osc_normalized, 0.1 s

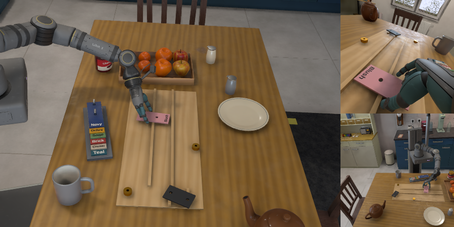R 590 -60 26, 43 -18 -88, -38 -92 0, 40, tips 12 3 105, 13 75 105, 5 37 63. Base. Camera 308 -1205 1027, 23 73 -64, 96 -26 5

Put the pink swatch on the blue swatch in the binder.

[0.000, 0.000, 0.000, 0.000, 0.000, 0.000, -0.01, 0.000, 0.000, 0.000, 0.000, 0.000, 0.000, 0.000, 0.000, 0.000, 0.000, 0.000, 0.000]
